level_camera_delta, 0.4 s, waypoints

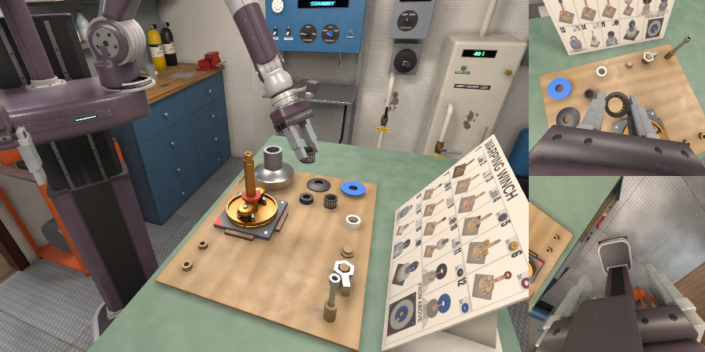R -439 256 401, 0 100 0, -87 0 -50, 94. L 97 341 654, 39 81 -43, -75 1 -66, 37. Base. Camera 548, -2 53 85, 100 3 0

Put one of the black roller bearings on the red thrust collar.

R500500500500500500500 L413451494500504501490 B500500500
